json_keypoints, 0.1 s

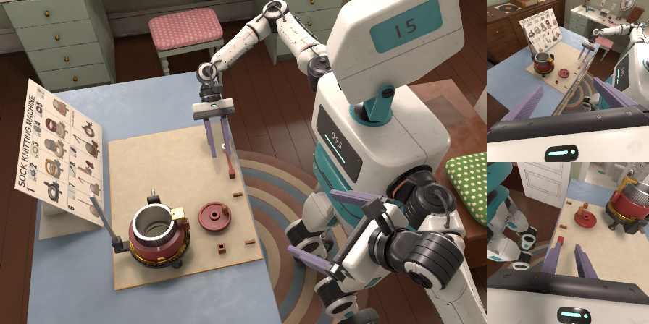R 365 -280 76, 13 77 -62, 99 -12 7, 36. L 337 228 430, 22 -74 -64, -86 -45 22, 128. Base. Camera 612 559 1161, -22 -57 -79, -93 38 -2
{"right": {"points": [349.4, -372.1, 151.0, 337.6, -276.2, 74.5, 393.2, -282.8, 78.2]}, "left": {"points": [310.6, 316.1, 507.3, 273.4, 194.3, 446.9, 401.2, 261.5, 414.1]}, "base": [0.0, 0.0, 0.000]}

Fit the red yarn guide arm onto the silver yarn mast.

{"right": {"points": [330.9, -373.0, 133.6, 319.3, -272.0, 64.0, 374.7, -280.6, 64.8]}, "left": {"points": [310.9, 316.3, 507.5, 273.8, 194.5, 446.9, 401.5, 261.7, 414.3]}}
